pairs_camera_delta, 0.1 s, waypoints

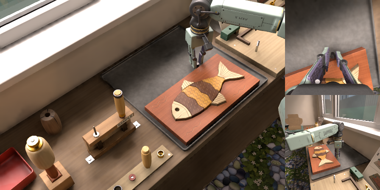R 208 -130 1193, 7 65 76, 95 -28 15, 19. Base. Camera 876, -7 -64 -76

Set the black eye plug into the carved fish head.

position x=+0 y=+1 z=+0 rotation rx=+0.2 ry=-0.3 rz=+0.2 grip=-10 | base forward=+0 left=+0 turn_left=+0.0
